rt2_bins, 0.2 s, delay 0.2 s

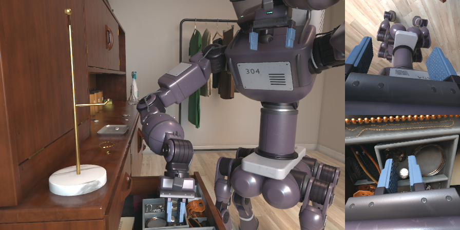R 751 -42 74, 30 17 -94, 76 -63 13, 22. L 451 83 543, 0 0 -100, 0 -100 0, 94. Camera 1212 340 449, -75 -64 -16, -65 76 1

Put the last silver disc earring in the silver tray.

0 128 128 128 128 128 128 204 128 128 128 128 128 128 0
